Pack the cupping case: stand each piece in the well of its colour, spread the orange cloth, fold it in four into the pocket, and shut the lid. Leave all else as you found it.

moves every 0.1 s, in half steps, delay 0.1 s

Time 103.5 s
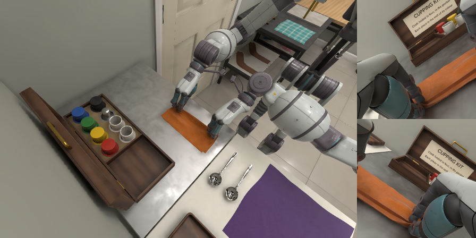C556 R517662371481595476440470426000t522546654i530565655m506560654e603644497 L549662341478595479570530565000t521455654i531435655m506437655e667626293

R500502500514500488500t500498498i500507499m500512500 L499502498512500489500t501501499i499492500m500491500
R499504498515500487500t499494499i500513501m500514500 L499504498514500485500t501504500i500489500m500489500
R500504500515500487500t499493500i500511500m500512501 L500504500514500485500t500506500i500490500m500490500
R501504502516500488500i500506500m500506501 L502504503514500485500i500494500m500494500
R506504506516500488500t500498500i500500499m500502500 L505504509513500486500t500502500i500499500m500498500e491496500
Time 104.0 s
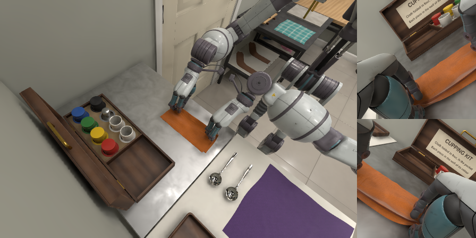C556 R517664372491599489438486423015t521541653i530576655m506576655e594643493 L550663342489599491572514568015t521459653i530424654m506424654e666626293

R512504514514500488500 L511504515511500487500
R518504520510500490500 L517504518510500490500m500501500
R522502522509500492500 L522504522508500491500
R520498519508500493500 L521500520506500494500
R512494514506500494500 L512494514504500495500
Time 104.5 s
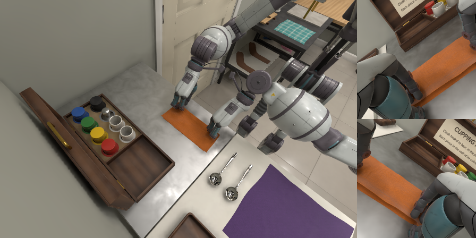C556 R522664376499600498437498422015t521540653i530576654m506576654e591641495 L554664347498600499573502568015t521460653i530425655m506425654e666627295

R507496508 L506496506
R501498502
L500500500
hold
hold
hold
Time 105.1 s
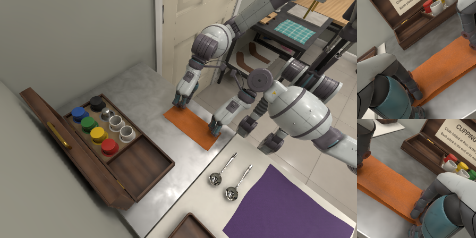C556 R523664378500600500437500422015t521540653i530576654m506576654e590641495 L555663348499600500573501568015t521460653i530425655m506425654e666627295

hold
R501478497500494500500t500496500i500504500m500504500 L500490500t500504500i500496500m500496500
R502456495501488502500t500492500i500508500m500508500 L500480500500502500500t500507500i500493500m500493500
R502450487501478502500t500489500i500511500m500511500 L499468498500504500500t500510500i500490500m500490500e495484487
R504464479502466499500t500488500i500511500m500511500e447474500 L504464495498506501500t500511500i500489500m500489500e496480481
R505476472501452497500t500489500i500511500m500511500 L508456486497508502500t500512500i500489500m500488500e504478475
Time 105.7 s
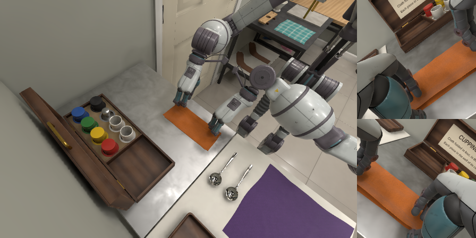C556 R523655375499600501450500414036t521530653i530586654m506586654e582637496 L555658347499600499575501567034t521469653i530415655m506415654e665624293

R506486469501442497500 L513454479499508503500i500492500e513480470
R508492466501438497500 L518454467499508503500t500505500
R508496461501436497500 L524462461498508501500
R509498458499436498500 L525466458497508502500
R509498458499436498500e439478457 L525468458498508504500
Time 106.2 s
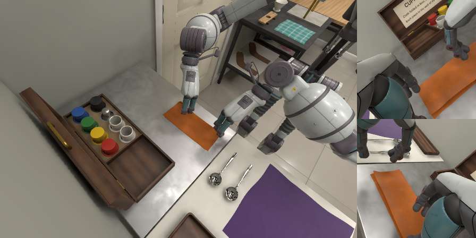C556 R525653366499600502500502400050t521523653i530593654m506594654e563627493 L560647339496600497579505561050t521477653i530407655m506406654e671619284

R510500460501436497500e444486446 L526468457499508503500
R510498460501436497500e446488437 L526468457499508503500
R509498458501436497500e449490430 L521472460498506501500
R509500458501438497500 L519478469498506501500
R508500461501440497500 L514482476
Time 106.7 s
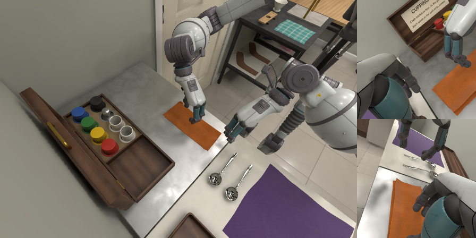C556 R528653356499600502554502416050t521523653i530594654m506594654e550624477 L566640329494600496583508556050t521477653i530407655m506406654e680613276

R508498466501446497500 L509488483501502502500
R506498478502466499500 L504494491
R502500492500486500500 L502498496500502500500
hold
hold
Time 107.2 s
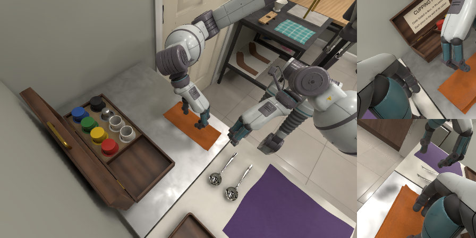C556 R529653352499600501574502433050t521523653i530594654m506594654e545623467 L567638327493600496584508554050t521477653i530407655m506406654e683612274

R500500500
R502512499
R504534500500498500500 L500502500
R507552501
R508554502499496498500
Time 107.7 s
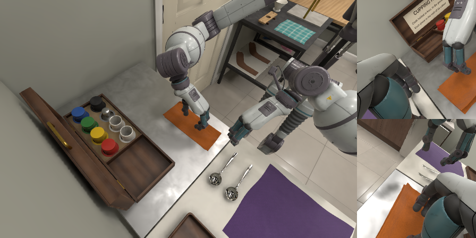C556 R530659352499600501574502433050t521523653i530594654m506594654e547624467 L567638327493600496584508554050t521477653i530407655m506406654e683612274

R505540502
R503522501
hold
hold
hold
hold
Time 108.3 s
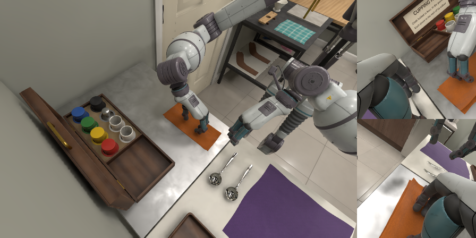C556 R531664352499600501575501434050t521523653i530594654m506594654e548626468 L567638327493600496584508554050t521477653i530407655m506406654e683612274

hold
R500498500
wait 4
R500504500
R500510500
R500512500
